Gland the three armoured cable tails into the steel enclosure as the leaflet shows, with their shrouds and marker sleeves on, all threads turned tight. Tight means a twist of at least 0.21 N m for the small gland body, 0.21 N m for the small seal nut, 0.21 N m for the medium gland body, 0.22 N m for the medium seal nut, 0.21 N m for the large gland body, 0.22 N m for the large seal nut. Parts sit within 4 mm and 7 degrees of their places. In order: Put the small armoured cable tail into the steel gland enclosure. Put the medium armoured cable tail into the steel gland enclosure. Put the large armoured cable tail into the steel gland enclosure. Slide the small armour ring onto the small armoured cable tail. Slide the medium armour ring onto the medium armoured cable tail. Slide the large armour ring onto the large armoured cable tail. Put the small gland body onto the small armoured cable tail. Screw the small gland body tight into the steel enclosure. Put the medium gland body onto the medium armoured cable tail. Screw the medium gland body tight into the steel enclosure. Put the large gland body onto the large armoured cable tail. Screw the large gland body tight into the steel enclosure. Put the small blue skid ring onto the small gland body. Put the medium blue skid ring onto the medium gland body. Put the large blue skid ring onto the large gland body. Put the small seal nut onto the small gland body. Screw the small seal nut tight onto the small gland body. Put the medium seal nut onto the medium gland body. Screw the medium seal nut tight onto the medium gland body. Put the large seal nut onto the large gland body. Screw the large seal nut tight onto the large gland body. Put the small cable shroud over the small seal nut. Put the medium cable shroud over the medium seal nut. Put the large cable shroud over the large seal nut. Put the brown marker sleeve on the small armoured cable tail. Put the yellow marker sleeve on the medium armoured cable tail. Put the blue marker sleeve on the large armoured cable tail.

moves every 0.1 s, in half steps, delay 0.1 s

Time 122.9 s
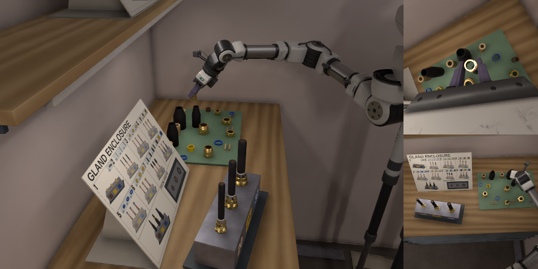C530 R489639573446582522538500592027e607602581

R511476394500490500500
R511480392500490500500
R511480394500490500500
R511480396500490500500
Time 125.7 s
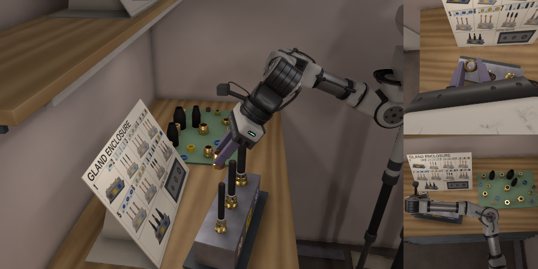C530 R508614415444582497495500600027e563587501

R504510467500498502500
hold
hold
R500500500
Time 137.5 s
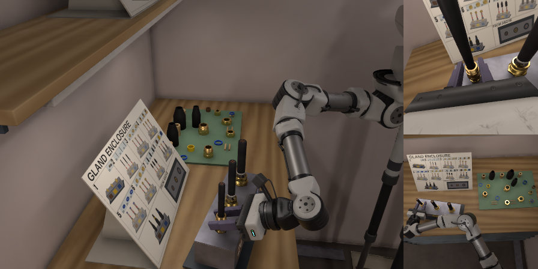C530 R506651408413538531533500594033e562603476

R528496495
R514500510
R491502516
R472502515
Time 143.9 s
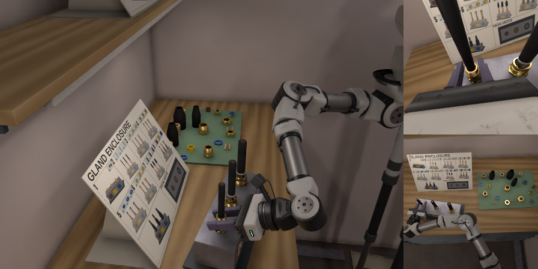C530 R505652408413538531533500594033e562604476

R531496490
R518498499
R504502501496494489500
R498504502492490479500e494488532
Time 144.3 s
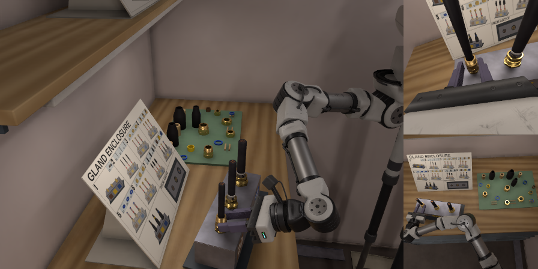C530 R510652407413539530532500595032e562603475

R498502502493492483500
hold
hold
R498504500498494488500
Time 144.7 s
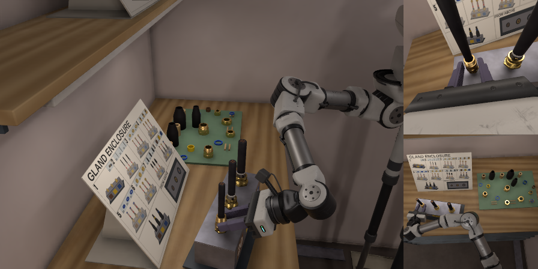C530 R510652407416548524528500596032e561602480

R496504501494488477500
R496504503493486471500
R498506500492486469500
R498506498495486470500
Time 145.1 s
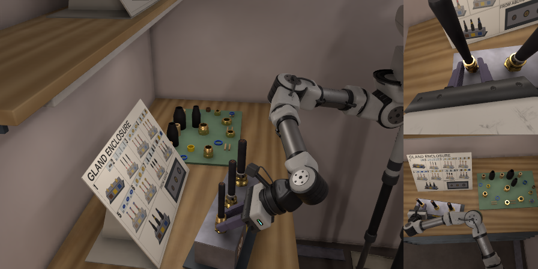C530 R510653408424563515520500598032e560601486

R496506501495486470500
R496506501495486470500
R498506500495488472500
R500504500499492484500
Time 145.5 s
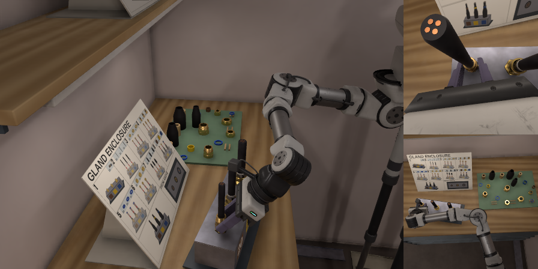C530 R509654407438578505510501600032e559603492

hold
R500500498
R500500498500500500468
hold
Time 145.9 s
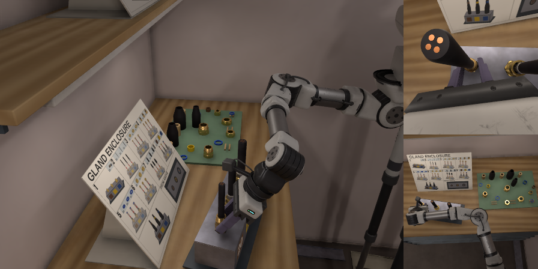C530 R509654407442581504507500600032e559604493

hold
hold
hold
hold
R500500500498512500500
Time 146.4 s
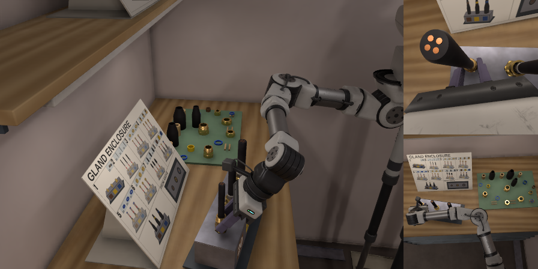C530 R509654407442581504508500600028e559604493

R500500500500524500500
R500500500500530500500
R502500500500530500500
R504500501500530500500
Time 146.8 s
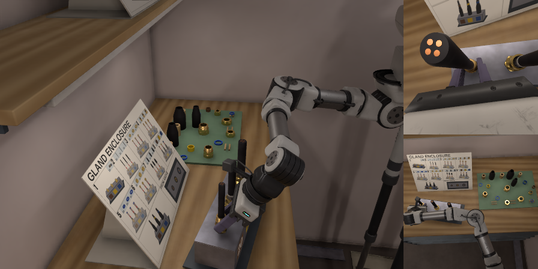C530 R509654408443581514524500597028e559604488

R502500500498532500500
R502500500500532500500
R502500500500532500500
R502500500498532500500
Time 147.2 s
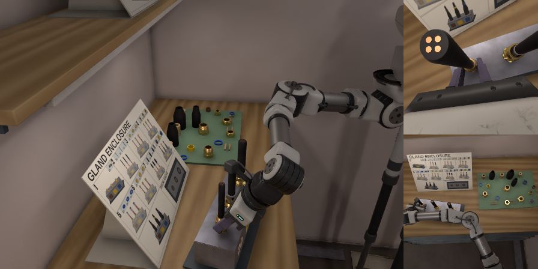C530 R509654408448581526544499590028e560605481

R500500502498532500500
R500500500500522500500
hold
R500500500
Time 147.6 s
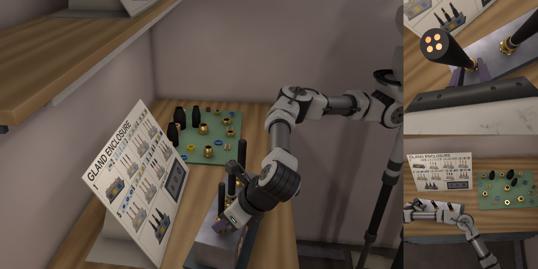C530 R509655408453581535559499581030e562606474

hold
R500500500498504500500
R500500500498512500500
R500500502500524500500
R500500502500530500500e515494463
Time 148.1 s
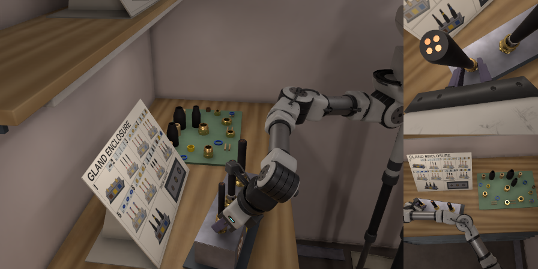C530 R509655408455582537563499578030e562606473

R502500502500530500500
R500500502498530500500
R500500502500530500500
R502500502500530502500
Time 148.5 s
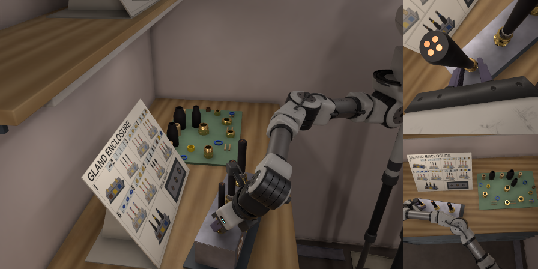C530 R509655408465582545578499562031e566606465

R502500500500526502500
R502500502500516500500
R500500502
hold
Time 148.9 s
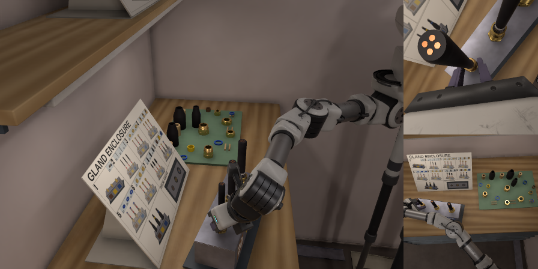C530 R509655408471582550587500550030e569609458

hold
R500500502502500500510
R500500502500500500503
R500498500504496501500
R498494500511488506500e504486497
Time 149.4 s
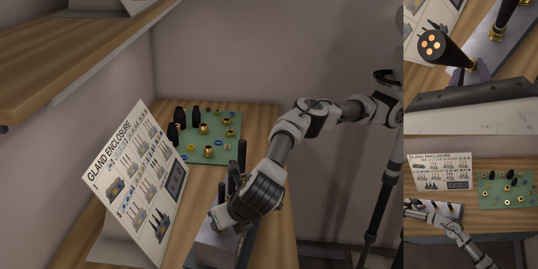C530 R509655408471581550587500550030e569609458

R498490498518480511500
R498486498519478513500e504474501
R500482498519478513500
R502488498519478513500
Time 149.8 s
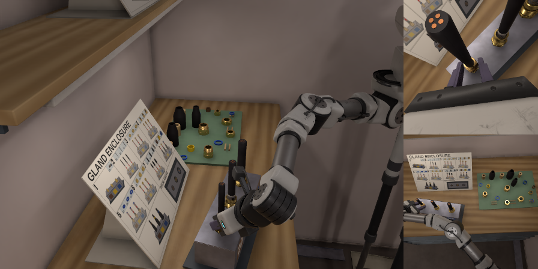C530 R509653408458572555580500560033e570605458

R502494500514484510500
R506498501505492505500
R505500507
R498502511
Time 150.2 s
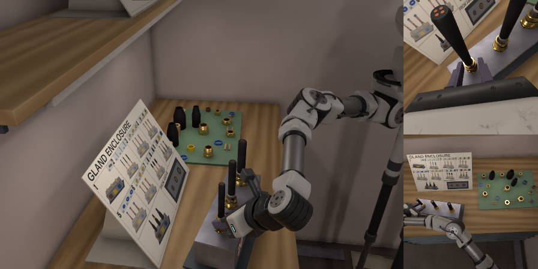C530 R510652408449565556573500568033e569602459

R489506516
R486508521
R482512524
R480514526
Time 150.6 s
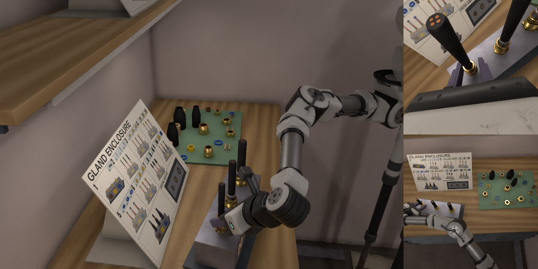C530 R508652410448565555573500568034e568602462

R483510515
R482506501
R490500488
R503496483
